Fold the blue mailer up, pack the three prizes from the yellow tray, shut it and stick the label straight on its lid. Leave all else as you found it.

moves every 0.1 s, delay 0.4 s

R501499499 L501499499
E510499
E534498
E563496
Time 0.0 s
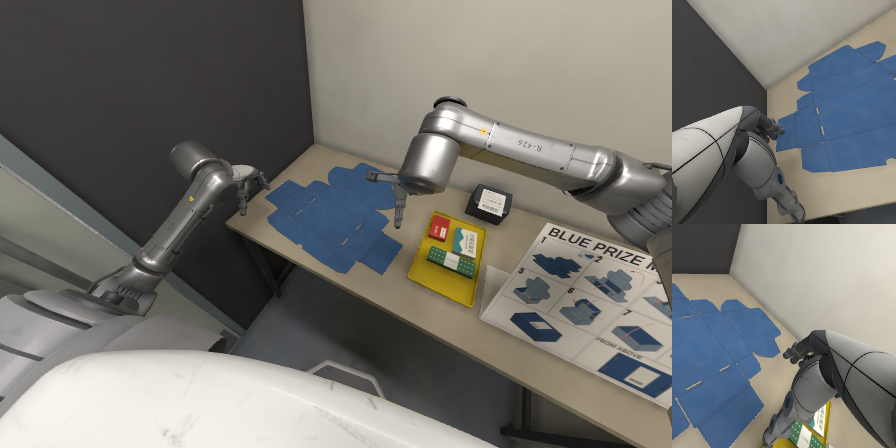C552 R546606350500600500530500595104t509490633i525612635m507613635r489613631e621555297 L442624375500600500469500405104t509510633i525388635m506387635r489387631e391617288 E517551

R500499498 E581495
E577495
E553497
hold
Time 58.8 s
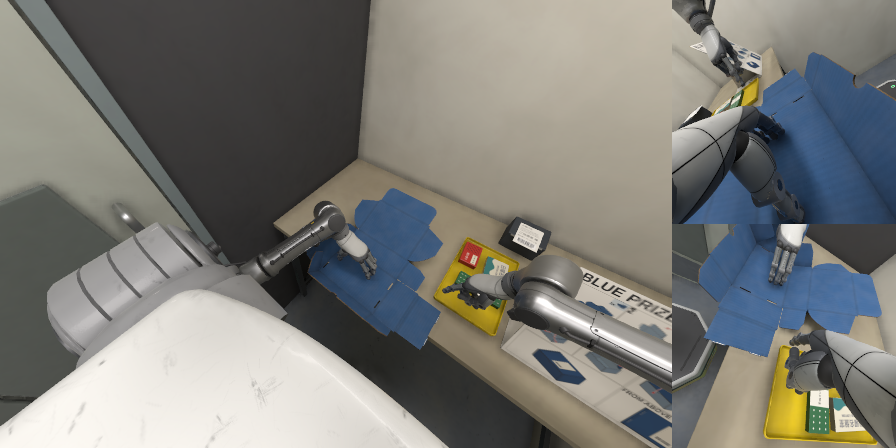C550 R601656303518594471451534580000t529590595i528640619m505554622r487554623e645576223 L521676348503600499415503552104t509510632i525388635m507387635r489387632e435635308 E539550

Rm500493491r501492491
Ri500504496m500493491r501492491
Ri500502498m500494491r501493491
Rm500495490r501493491
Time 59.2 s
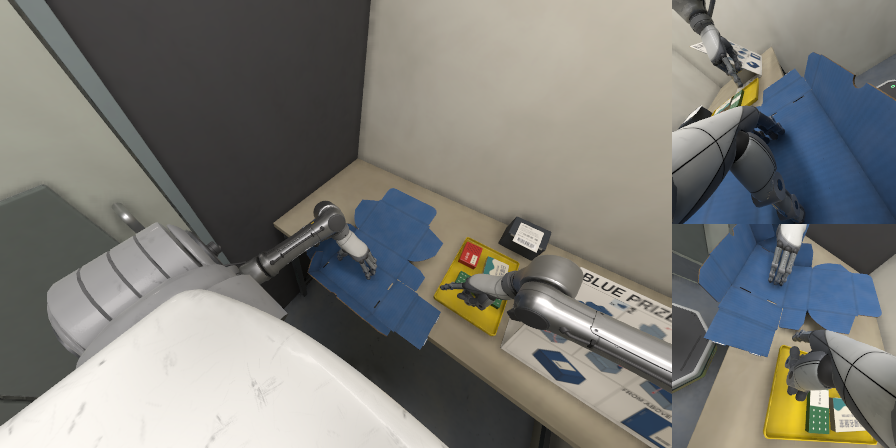C550 R601656303518594471451534580000t529590595i528650611m506542611r489542614e645576223 L521676348503600499415503552104t509510632i525388635m507387635r489387632e435635308 E539550

Ri500502497m500495490r501494490 Lm497498501
Rm500497491r501495490
Ri500501499m500499493r501496491
Ri500499501m500500495r500498493
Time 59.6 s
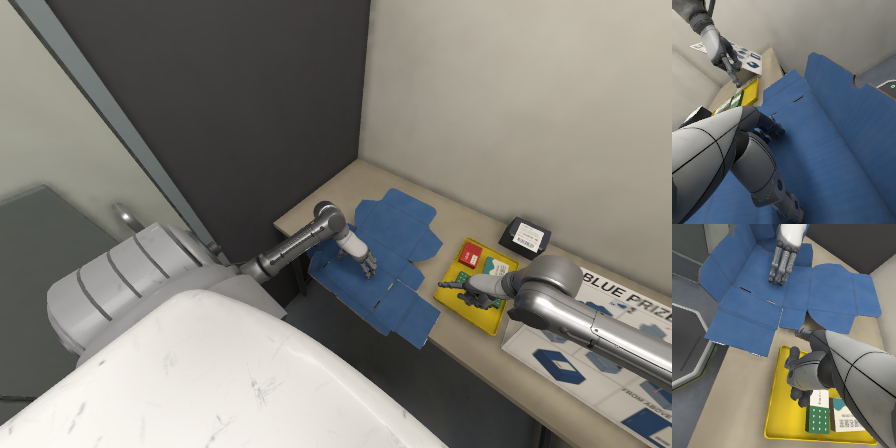C550 R601656303518594471451534580000t529590595i529655605m506534599r490532602e645576223 L521676348503600499415503552104t509510632i525388635m507387635r489387632e435635308 E539550

Rm500501496r500500495
Rm500501496r500501496
Rm500502496r500501496 Lm498498501
Rm500502496r500501496
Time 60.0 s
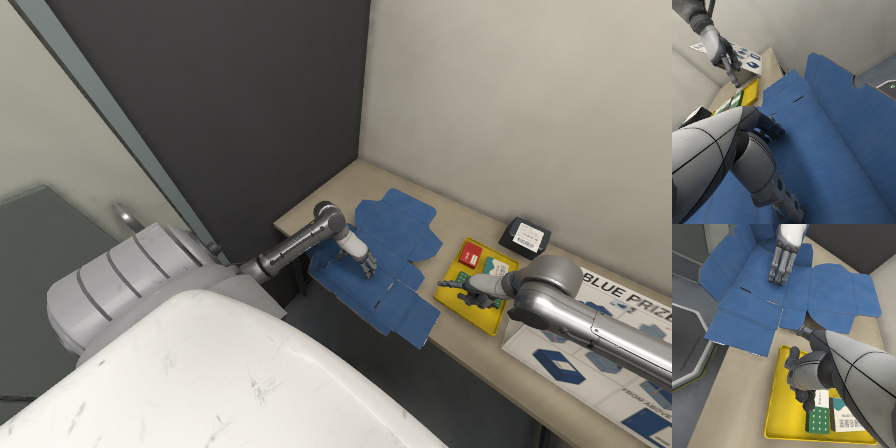C550 R601656303518594471451534580000t529590595i529657603m506530588r492525590e645576223 L521676348503600499415503552104t509510632i525388635m506387635r489387632e435635308 E539550

Rm500502496r500501496
Rm500502496r500501496
Rr500501496
Rm500502496r500502497 Lm498499501
Rr500502497
Rm501502496r499502497
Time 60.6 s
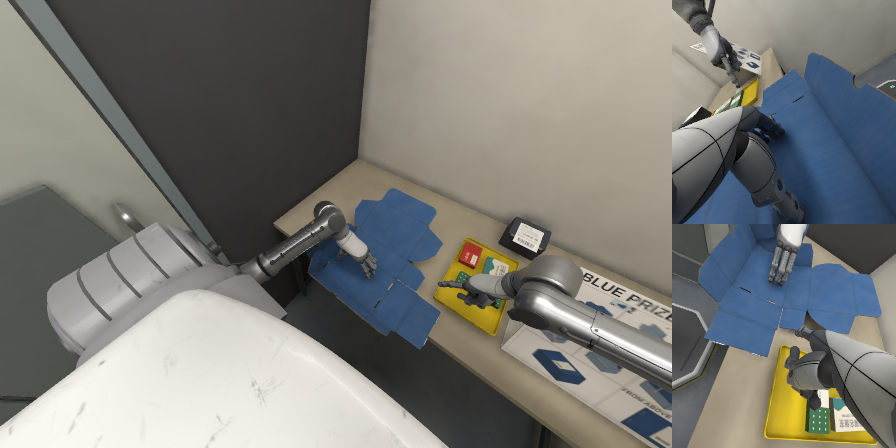C550 R601656303518594471451534580000t529591594i529655604m505534581r491527580e645576223 L521676348503600499415503552104t509510632i525388635m506387635r489387632e435635308 E539550

Rm501502496r499502497
Rr499502497
Rm500502496r500502497
Rr500502497
Rt500499501r500502497
Rm501502496r500502497
Rr500502497
Rm501502497r500502497
Rm500502497r500502497
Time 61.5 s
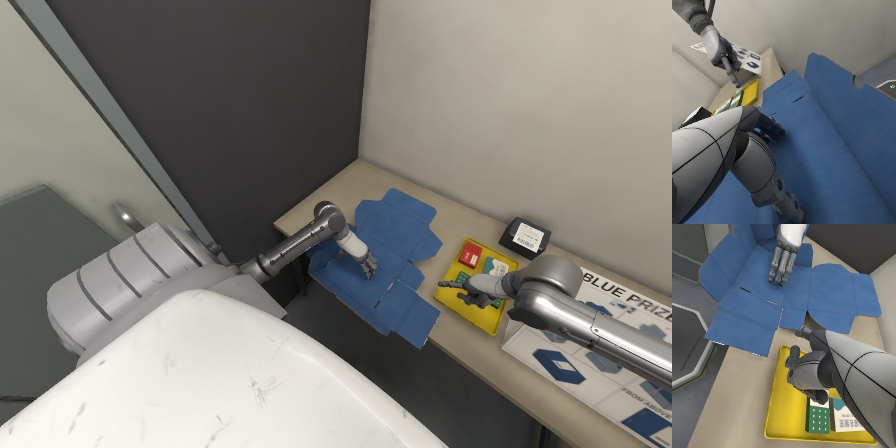C550 R601656303518594471451534580000t529591593i529655604m505537577r490533571e645576223 L521676348503600499415503552104t509511632i525388635m506387635r489387632e435635308 E539550

Rm500502497r499503497
Rm500502497
Rm500502497r499503498
Rm500502497r500503498
Rm500502497r500503498
Rm501503497
hold
Lm499499501
hold
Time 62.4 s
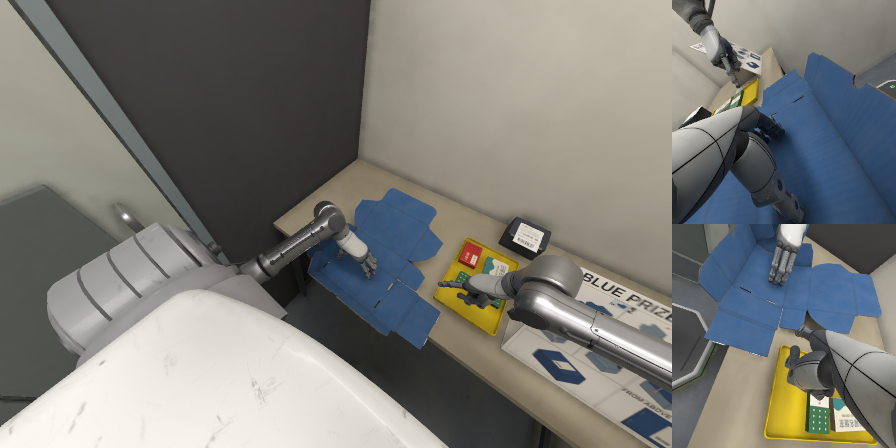C550 R601656303518594471451534580000t529591594i529655604m505541571r489541564e645576223 L521676348503600499415503552104t509511632i525388635m506387635r489387632e435635308 E539550

hold
hold
Rm500501499 Lm498500501
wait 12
Lm498500502
hold
hold
hold
hold
hold
R502513507
R505526514501500501500
R507534518
R506533518502500501500
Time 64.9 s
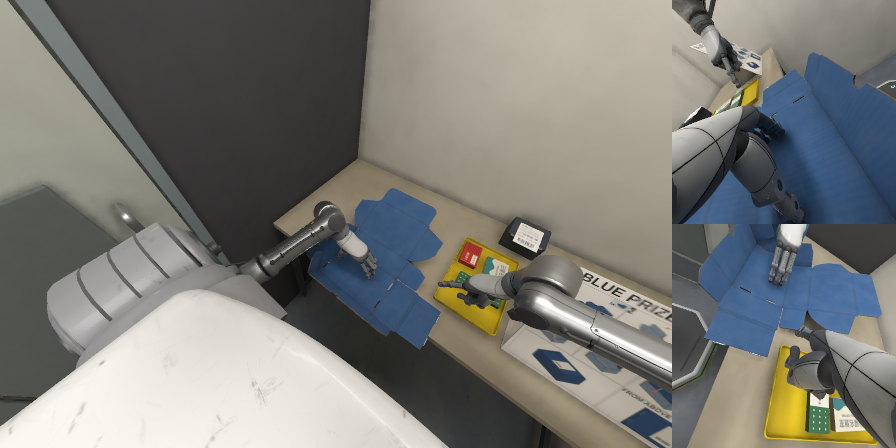C550 R601656303518594471451534580000t529591594i529655604m506543570r489541564e645576223 L521676348504600499415503552104t509511632i525388635m506387635r489387632e435635308 E539550

R500530517504497502500
R493526515506495503500
R487520515507493504500
R483515516507491504500
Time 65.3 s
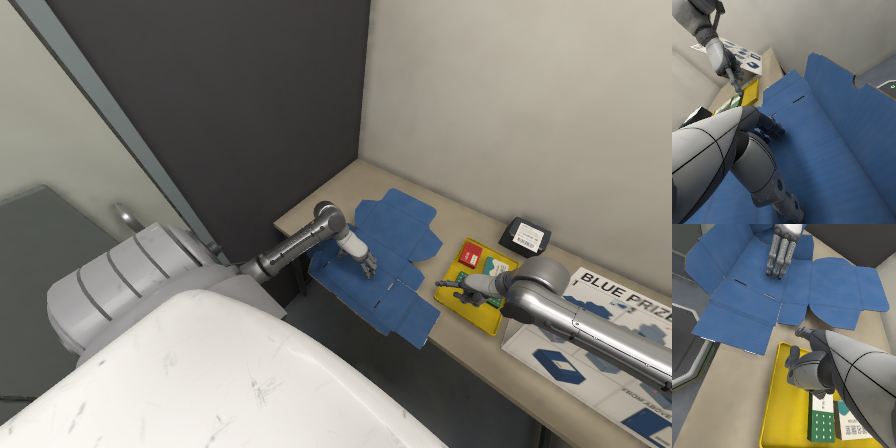C550 R603667308517594471451533580000t529591594i529655604m506543570r489541564e641583228 L521676348504600499415503552104t509511632i525388635m506387635r489387632e435635308 E539550

R485506512507491504500
R488497507505491503500
R487487502504491503500i504504495e504489504 Lm499500501
R485480501502489502500i509507491e505484506
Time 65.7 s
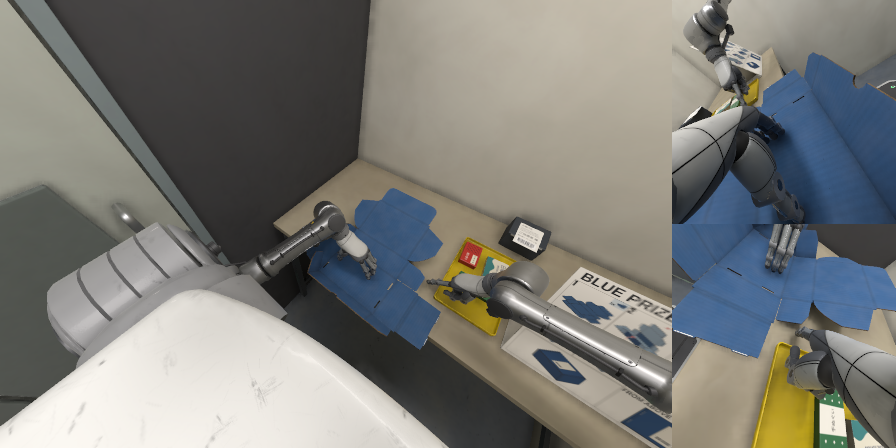C550 R600677315514597479443525579000t529591594i529655604m506543570r489541564e637589232 L521676348504600499415503552104t509511632i525388635m506387635r489387632e435635308 E539550

R478477503501488501500i511509490e502485512
R475478509500488500500i511508489 Lm498498500
R473483514500489500500i506505492 Lm498498501
R473489519499490499500i500502496
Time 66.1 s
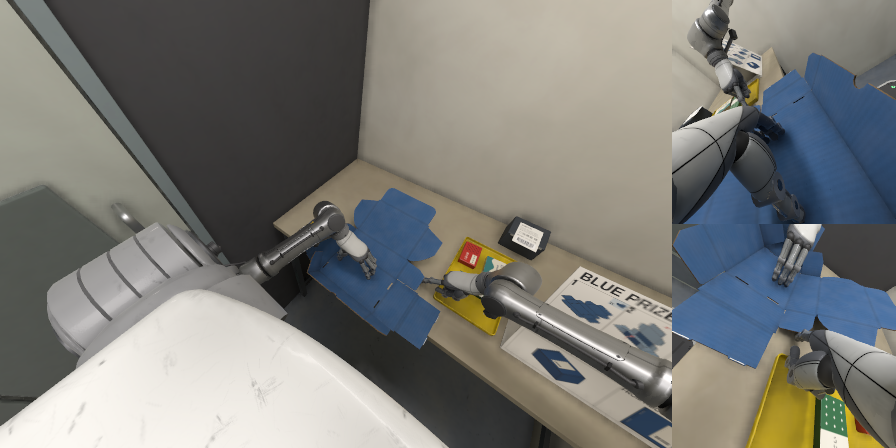C550 R595675318511599488434517573000t529591594i525649610m506543570r489541564e637587233 L521676349504600499415504552104t509511632i525388635m507389636r489387632e434635308 E539550

R473496523499491499500i492498502
R476503525499491499500i489495508
R481509525499492499500i490497504
R487511520499494499500i490497504 Lm499498501
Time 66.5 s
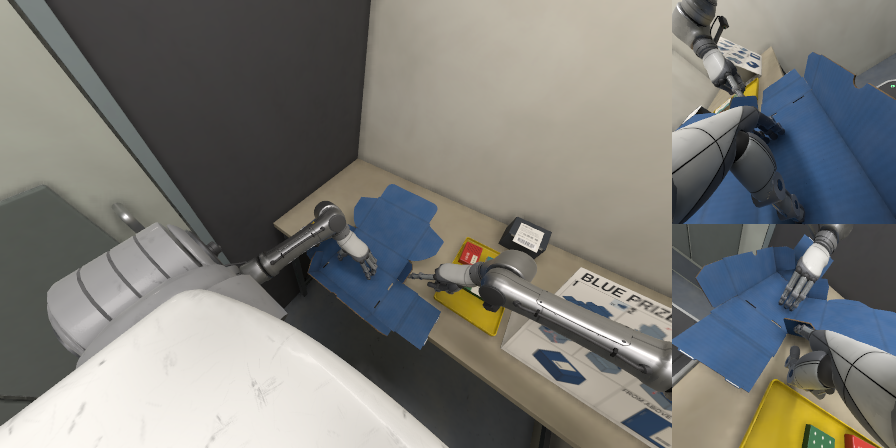C550 R586668322513599490423516561000t529591594i537659599m506543570r489541564e635583241 L521676348503600500415503552104t509510632i525388635m506388635r489387632e435635308 E539550

R500504501501499500500i495496504
R512494481502505501500i501496505
R520490463501512501500i510498503
R521490454500515501500i510501499
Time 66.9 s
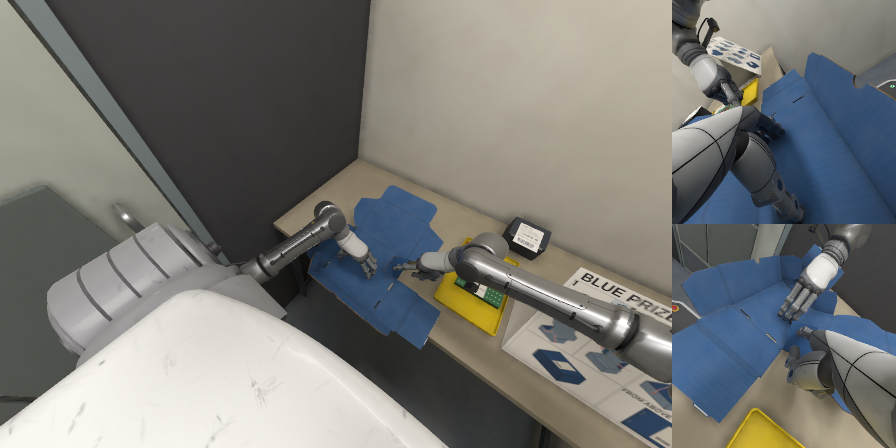C550 R577669332516598490416518551000t529591594i525655604m506543570r489541564e627584254 L521676348503600499415503552104t509510632i525388635m506387635r489387632e435635308 E539550

R517493452500517500500i508503497
R512496455499516499500i501503496
R503500458499515500500i498502498
R495502460500514501500i497503496
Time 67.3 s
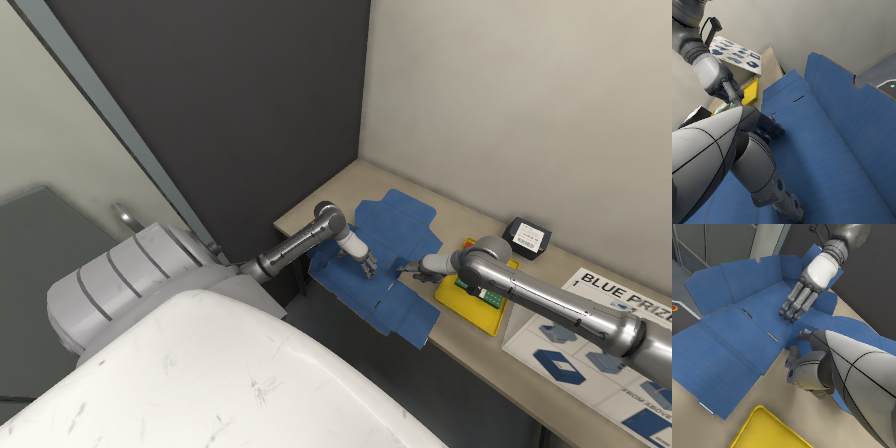C550 R581667323514599490421517559000t529591594i528652608m506543570r489541564e635584239 L521676348503600500415503552104t509509632i525388635m507387635r489387632e435635308 E539550

R485505458502513502500
R478507455503513502500
R473509452504514502500i500503496 Lm498498501
R470510451504514502500
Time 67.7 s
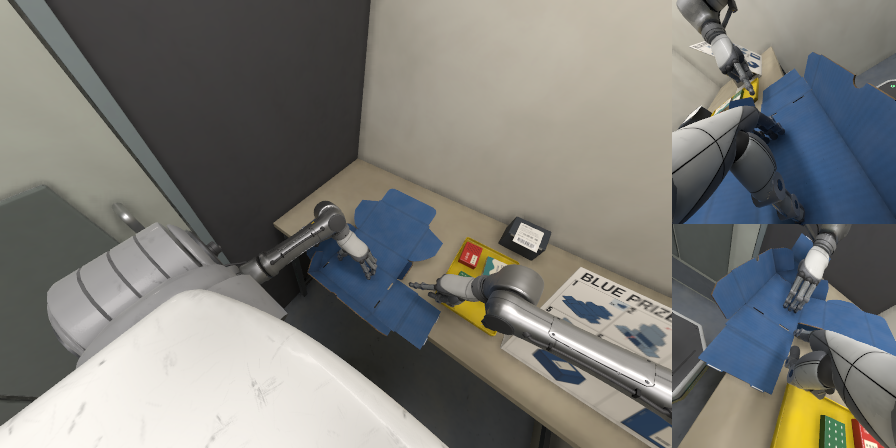C550 R585666305511599487436517575000t529591594i530654607m506543570r489541564e640589220 L521676348503600499415503552104t509509632i525388635m507387635r489387632e435635308 E539550

R470510451504514503500e476535443
R468510452504515503500e470534443
R464510457503516502500
R460511462502516501500
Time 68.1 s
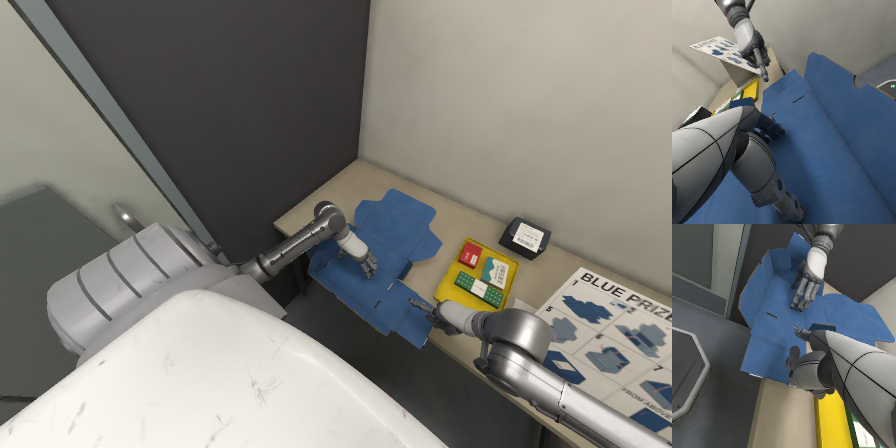C550 R576669287506599490451511587000t529591594i529657603m506543570r489541564e636603199 L521676348503600499415503552104t509510632i525388635m506387635r489387632e435635308 E539550

R459511470501515500500
R462510477500513499500
R467510487500510499500
R472511496500508500500
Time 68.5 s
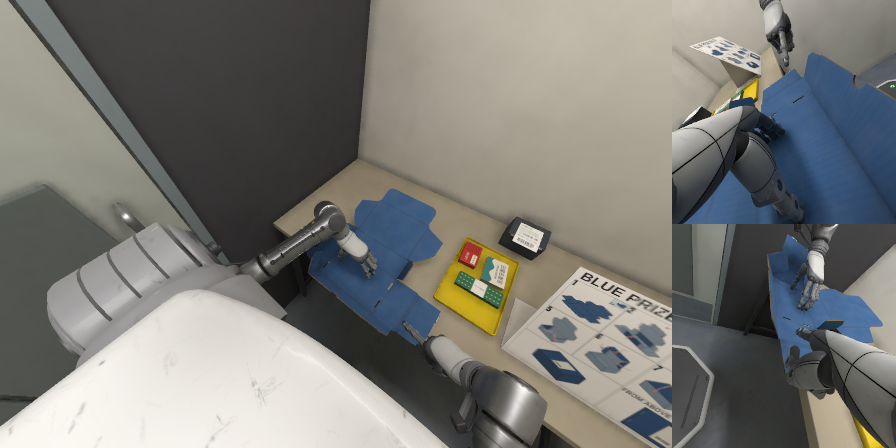C550 R562672269501600495471505596000t529591594i529657602m506543570r489541564e621617177 L521676349503600499415503552104t509510632i525388635m506388635r489387632e435635309 E539550

R476512506500505500500e474519507
R479512511500503500500e479516514
R487508510 Lm499497501
R495503504500501500500
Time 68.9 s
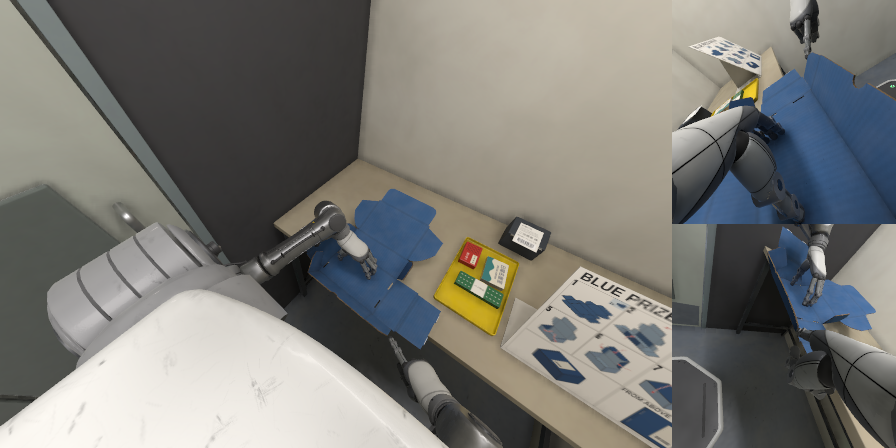C550 R548677262501600495488505599000t529591594i529657602m506543570r489541564e603629170 L522676349503600500415503552104t509510632i525388635m506387635r489387632e436635309 E539550

hold
hold
hold
hold
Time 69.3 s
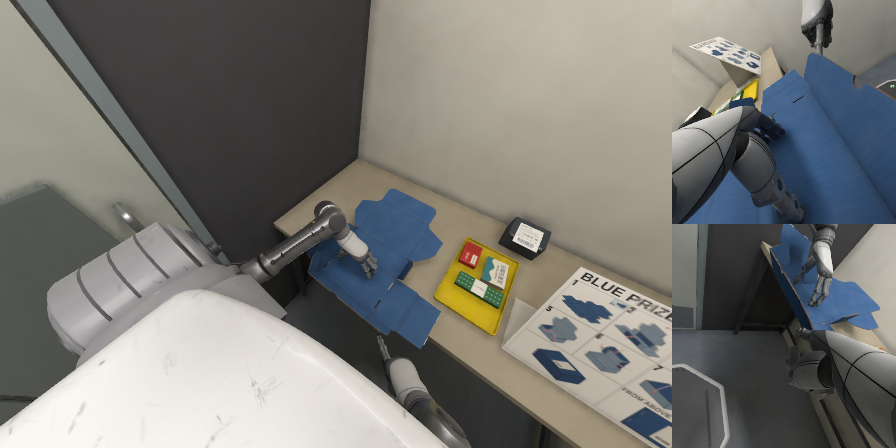C550 R541681265500600495492505600000t529591594i529657602m506543570r489541564e597633173 L522676349503600499415503552104t509509632i525388635m506387635r489387632e436635309 E539550

hold
hold
hold
hold
Lm499497501
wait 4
R500500503
R502499506
R510494510499497500500
R519489513499494500500
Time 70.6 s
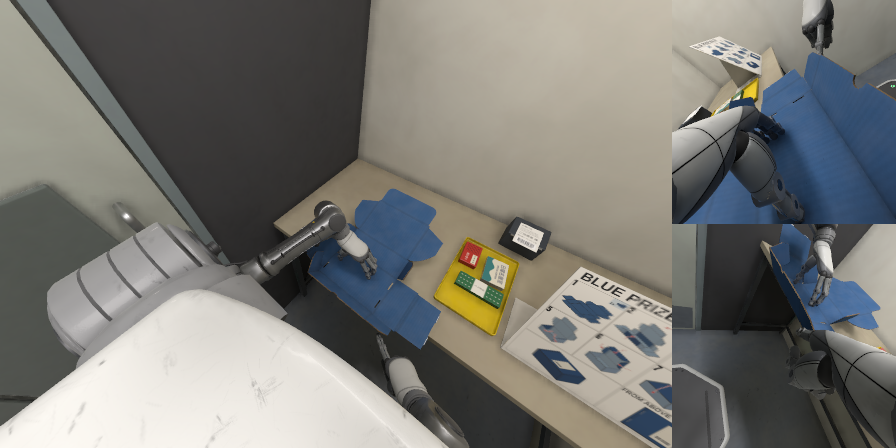C550 R541681265500600495492505600000t529591594i529657602m506543570r489541564e597633173 L522676349503600499415503552104t509509632i525388635m506387635r489387632e436635309 E539550

R523486517499492500500
R522486521500490500500i500502497
R518485526500489500500i500504495e533482533
R514486530499489500500i500504495
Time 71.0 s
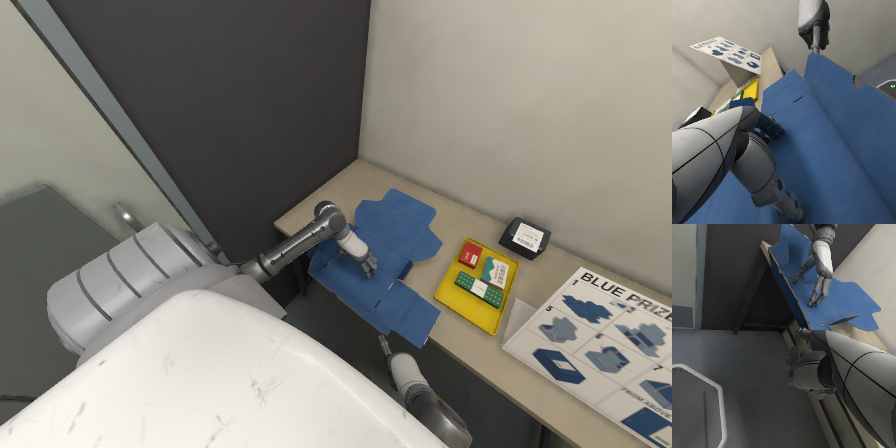C550 R545678268501600494488506599000t529591594i529657602m506543570r489541564e602632178 L522676349503600500415503552104t509509632i525388635m506387635r489387632e436635309 E539550

R509488533499488500500i499504495
R503491534499487500500i499503494 Lm499497501
R497495534500486500500i499503494
R492499533500486500500i499501498
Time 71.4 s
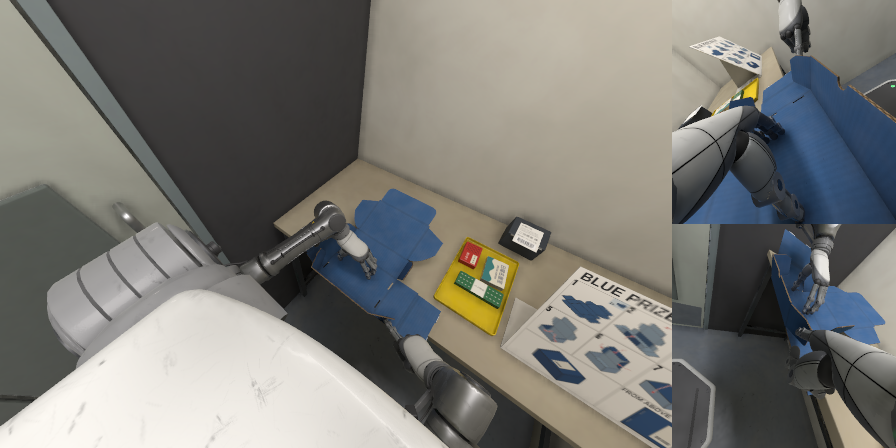C550 R552673278502600494474507596000t529591594i530658601m506543570r489541564e615625190 L521677349503600499415503552104t509509632i525388635m507387635r489387632e436635309 E539550

R488504529500485500500i500495506
R488507522500487500500i501496506
R497503503500498501500i503496505
R508498484501511501500i504496505
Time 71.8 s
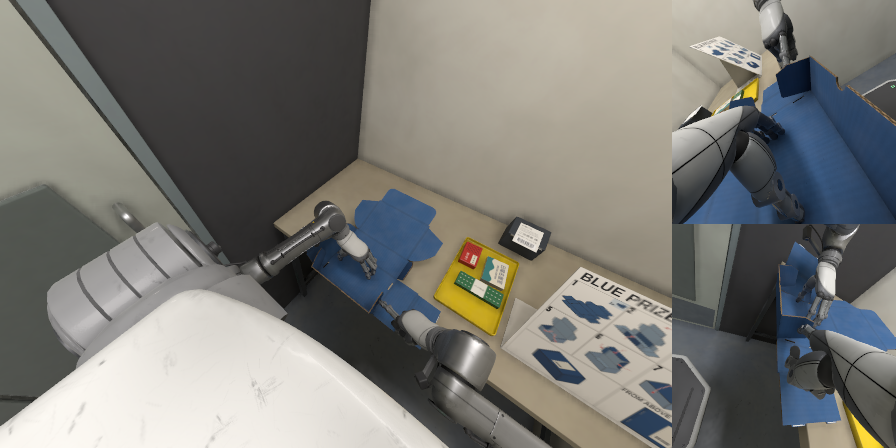C550 R552671292504600493456508589000t529591594i528660597m506543570r489541564e620620208 L521676349503600499415503552104t509509632i525388635m507387635r489387632e436635309 E539550

R514500472503518502500i504496505
R514506470504520502500i502496505
R509512470505519501500i499498502 Lm499497500
R504515470506519501500i497502498
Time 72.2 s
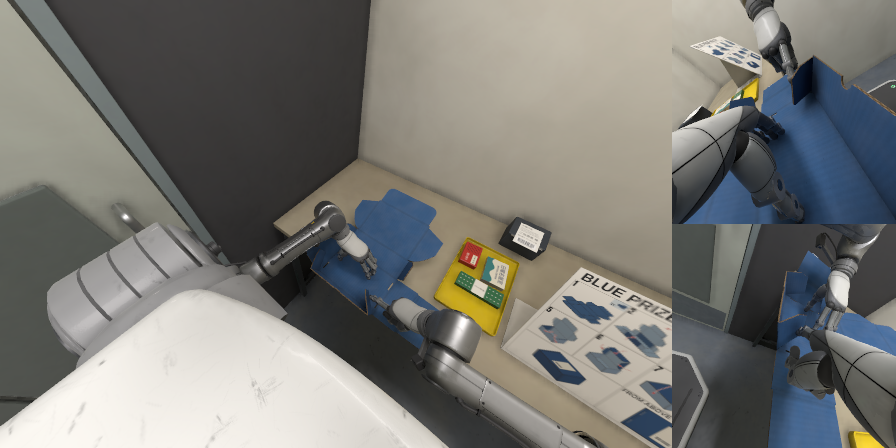C550 R550672294504600493452508587000t529591594i530655604m506543570r489541564e620620210 L521676348503600499414503552104t509509632i525388635m507387635r489387632e436635308 E539550

R494516471507518501500i497504496e463520444
R485516471507518500500e455519447
R477516470508517500500e446518447
R474516471508516500500e442514448
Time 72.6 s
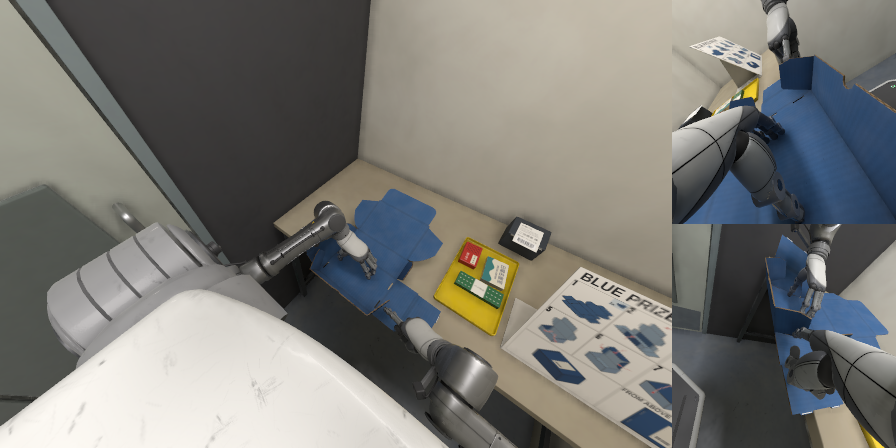C550 R554676283500600500477500597000t529591594i530651608m506543570r489541564e612627188 L521677349503600500415503552104t509509632i525388635m507387635r489387632e435635309 E539550

R478517477507513500500 Lm498497501
R485519485505509499500
R494524492504505499500
R499528498503502500500
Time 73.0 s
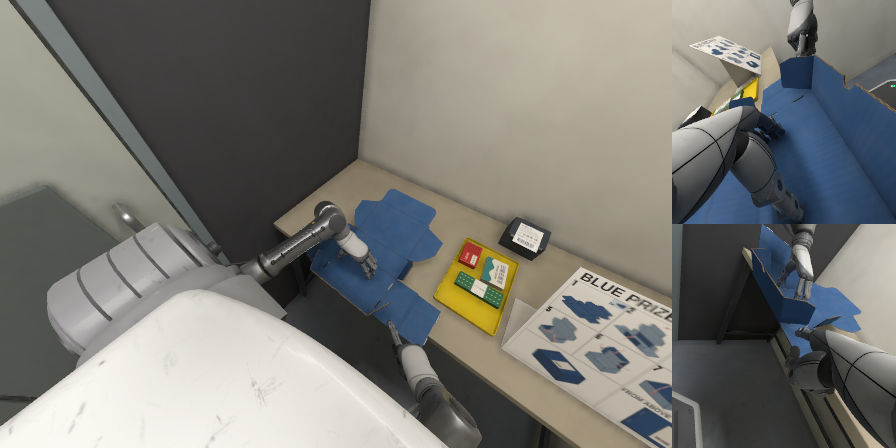C550 R546682272500599510501490599000t529591594i529655605m506543570r489541564e592634167 L521677349503600500415503552104t509509632i525388635m507387635r489387632e436635309 E539550

R503525504502501500500
R507518509501501500500
R512509514e507503512 Lm499497501
R516501518e515502516
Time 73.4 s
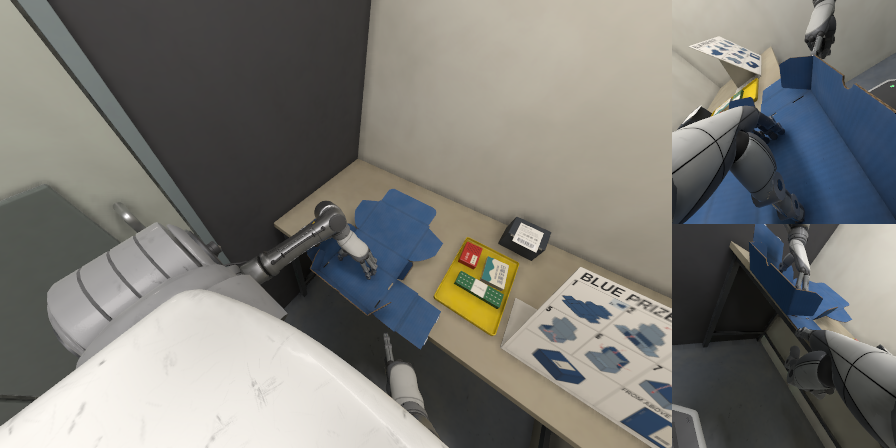C550 R543691268502599516509484598000t529591594i529655605m506543570r489541564e580635159 L522677349503600500415503552104t509509632i525388635m506387635r489387632e436635309 E539550

R516493517500499500500e520500516
R514487511499497500500
R511480506497495500500
R510474503496493500500i500501498
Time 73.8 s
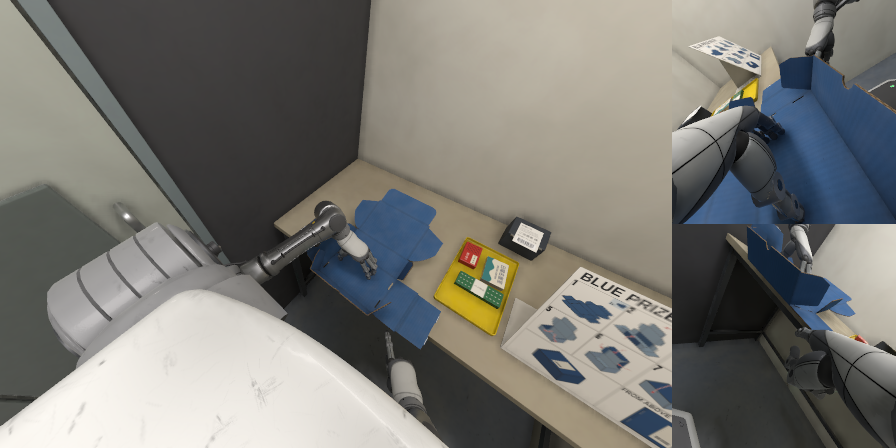C550 R547696273502599517510483598000t529591594i529655605m506543570r489541564e582636163 L522677349503600500415503552104t509509632i525388635m506387635r489387632e436635309 E539550

R509474506496491501500i500503495
R511476510496490500500
R514477516496487500500i499505493
R515476521496484500500i498504495 Lm500498502
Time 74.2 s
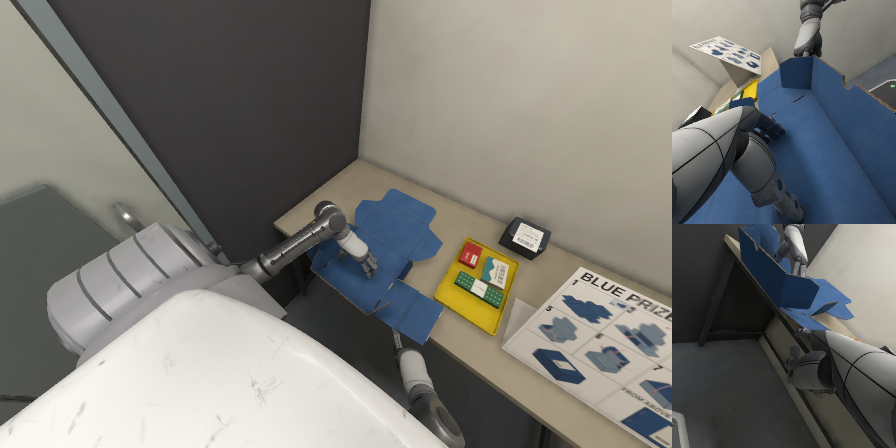C550 R552689276501599514504486599000t529591594i529654606m506543570r489541564e593634168 L522676349503600500415503552104t509509632i525388635m506387635r489387632e436635309 E539550

R515476525496483500500i498500501e551471547
R512477527496483500500i499497505
R508480528496484499500i501496505
R503484527496485499500i502497504
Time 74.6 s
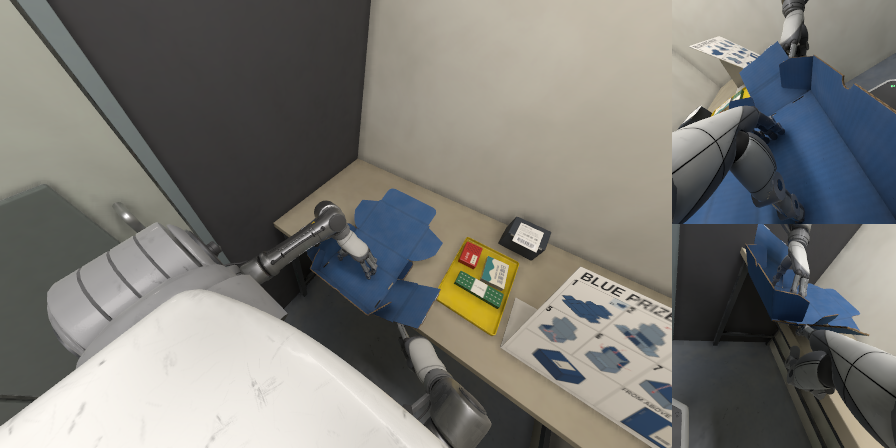C550 R557680282499600509486491599000t529591594i528657601m506543570r489541564e609628180 L522676349503600500415503552104t509509632i525388635m506387635r489387632e436635309 E539550

R497487527496485499500i504501499 Lm499497500
R493490528495484499500i505505495
R490494530495484498500i505507491
R489497527495486497500i503506492
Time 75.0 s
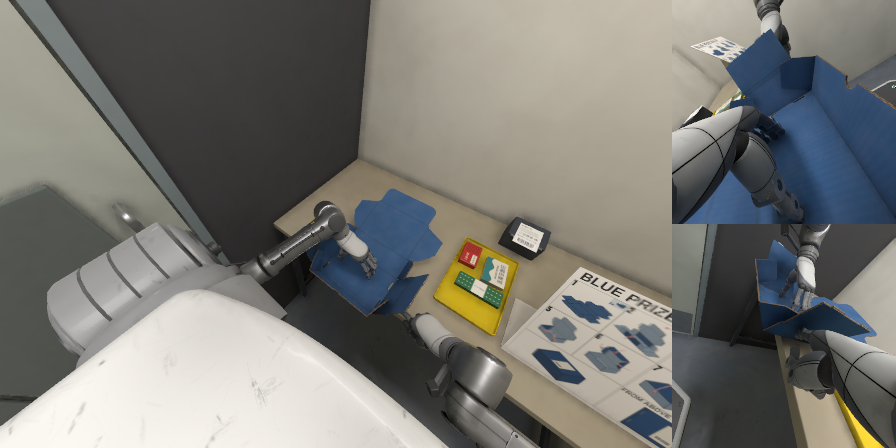C550 R560672292500600503464497593000t529591594i528651609m506543570r489541564e625616199 L521676349504600499414503552104t509509632i525388635m507387636r489387632e435635309 E539550

R496498510497494499500i501504495
R506497490500503500500i498504495
R517498477501506501500i497504495
R523497473500505500500i495504495
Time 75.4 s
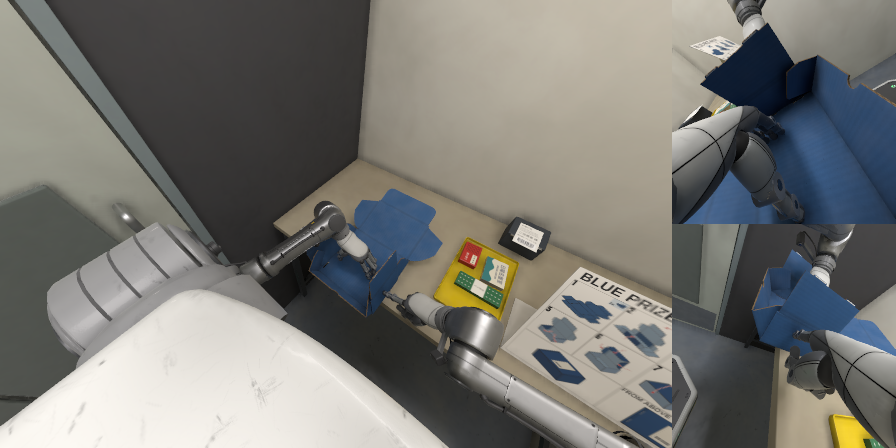C550 R558670303503600496445505584000t529591594i531650610m506543570r489541564e629607220 L521677349503600499414503552104t509510632i525388635m507387635r489387632e435635308 E539550

R528496475497501498500i496504495e519479478
R529495478495498497500i498504495
R527495482494496497500i502504495
R520497486495497497500i504504495
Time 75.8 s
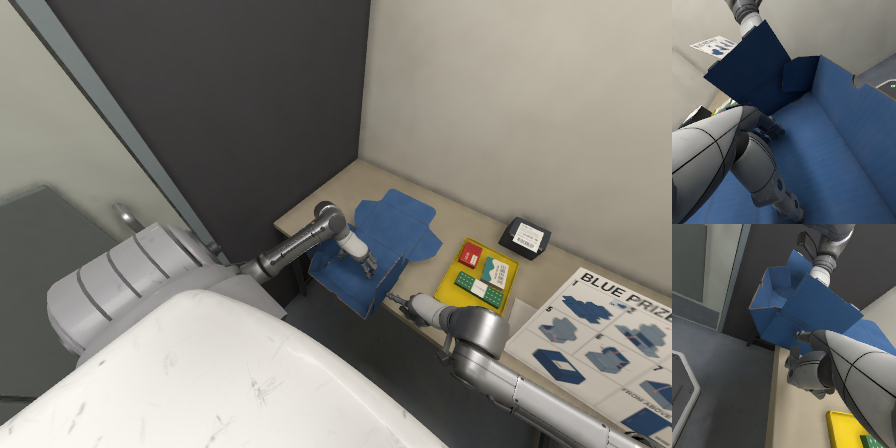C550 R563669296503600496449505586000t529591594i527652609m506543570r489541564e632606212 L521677349503600500415503552104t509509632i525388635m506387635r489387632e435635309 E539550

R511498493
R504499497i502504495
Ri501504495 Lm500498501
hold
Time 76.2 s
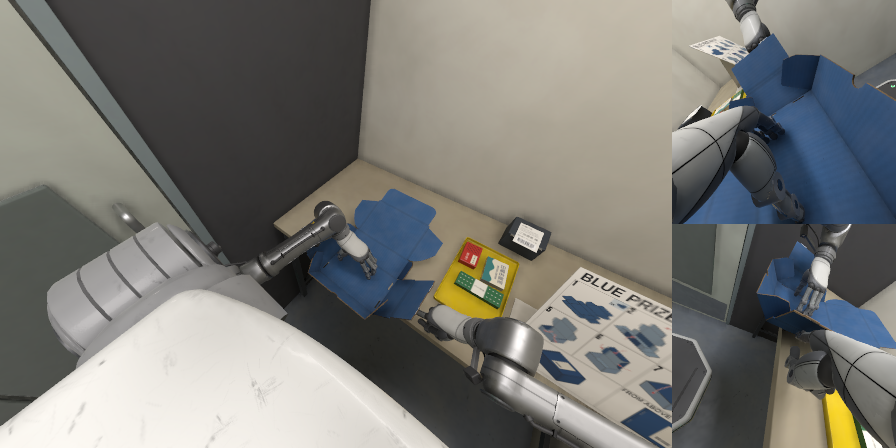C550 R574667288507599490446512583000t529591594i527654606m506543570r489541564e640595207 L521677349503600500415503552104t509509632i525388635m506387635r489387632e435635308 E539550

Ri500501499
hold
hold
hold
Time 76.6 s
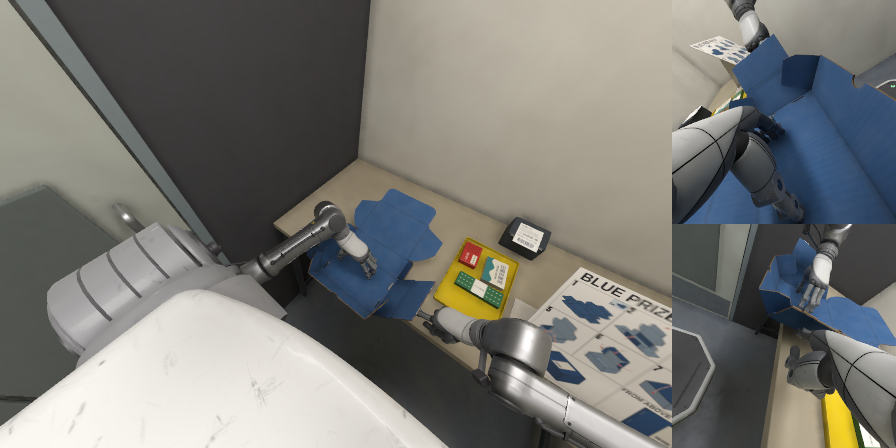C550 R575667287508599489446514583000t529591594i529658601m506543570r489541564e640594207 L521677349503600500414503552104t509509632i525388635m507387635r489387632e435635308 E539550

hold
hold
hold
hold
hold
hold
hold
hold
Lm499498501
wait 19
Lm500499502
hold
hold
hold
hold
Lm499498501
hold
Lm499498500
hold
hold
hold
hold
hold
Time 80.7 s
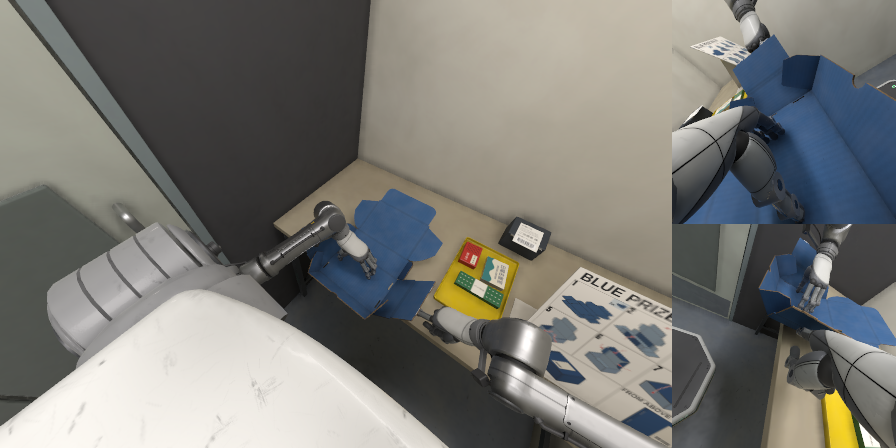C550 R575667287508599489446514583000t529591594i529658601m506543570r489541564e640594207 L521677349503600499414503552104t509509632i525388635m506387636r489387632e435635308 E539550

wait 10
Lm500499501
hold
hold
hold
hold
hold
Lm499499502
hold
hold
hold
R512496503498496499500t498494508i500494507m500498505r500498506
R525491506495493497500t489451536i496454532m500507544r499504543
R532488510494492496500t486434539i496445533m501535565r499538567 Lm500498501
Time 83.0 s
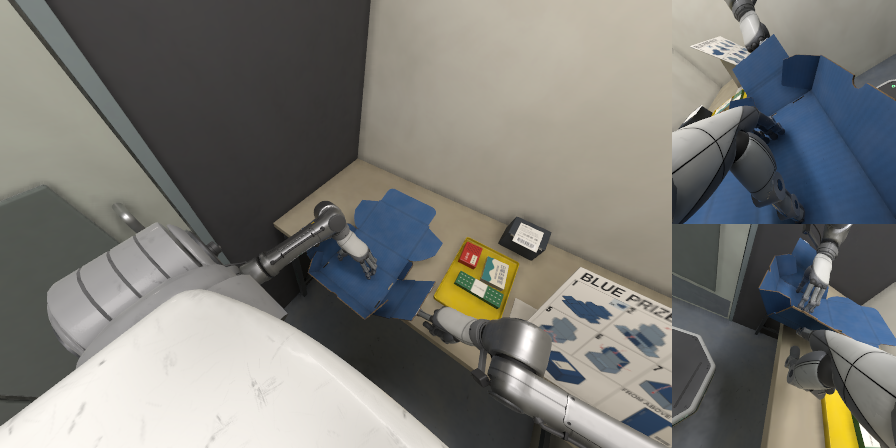C550 R575667287508599489446514583000t529591594i529658601m506543570r489541564e640594207 L521676349503600499414503552104t509509632i525388635m506387636r489387632e435635308 E539550

R530487512495492497500i497451522
R524487516497492500500i499473505r500535525
R517486521498494503500t498486502i500486501 Lm499498500
R508485529500495507500t498490500i500490500
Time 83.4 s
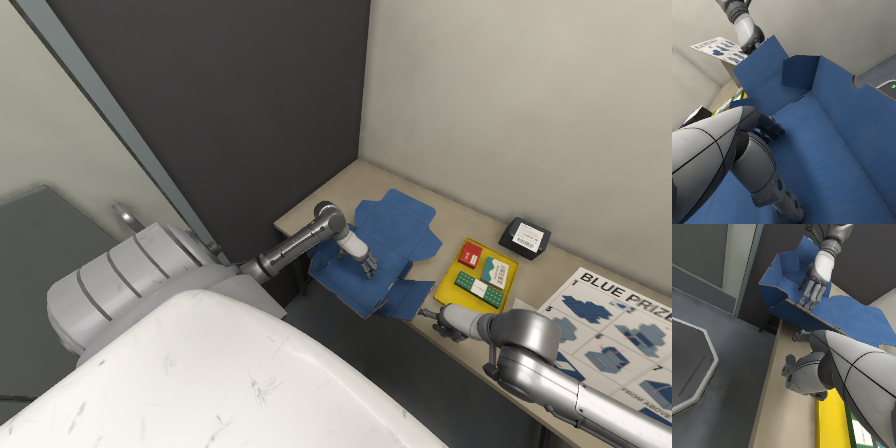C550 R583664289512598485441520578013t520555625i526621630m505547611r488543606e644585212 L521677349504600499414503552104t509509632i525388635m506387636r489387632e435635308 E539550

R501483537502495510500t499491500i500490500
R498481544503495512500t499496500i500489500
R496480549503495514500t500503500i500489500
R495480551503496515500i500495500
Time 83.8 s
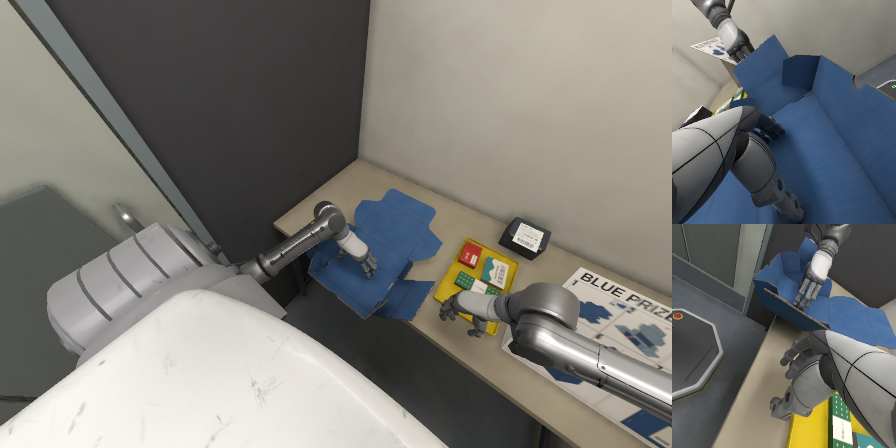C550 R590659297510598483433519571047t514521635i525592636m507577635r488578631e646574220 L521677349503600500414503552104t509510632i525388635m506387635r489387632e435635308 E539550

R493482550503496515500t501506500i500496500
R488486547502495514500t500504499m500499499
R482491543501494514500t501508498i500495499m500498499
R475497541500494513500t500501500i500499500m499500500
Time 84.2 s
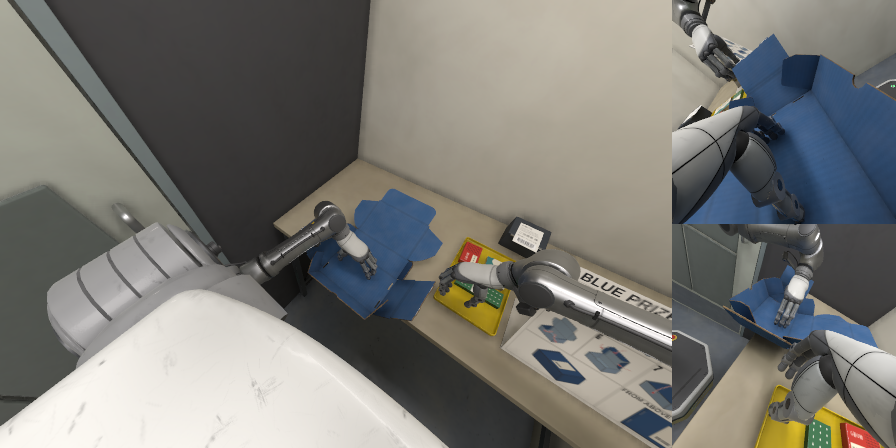C550 R589651317492599487426503567043t513520634i525579636m507577635r488578631e644570233 L521677348503600500414503552104t509509632i525388635m506387635r489387632e435635308 E539550

R471502538498495512500m500501501
R472504531498496510500
R477503524499496508500e470511531 Lm500499502
R487502513e482504519
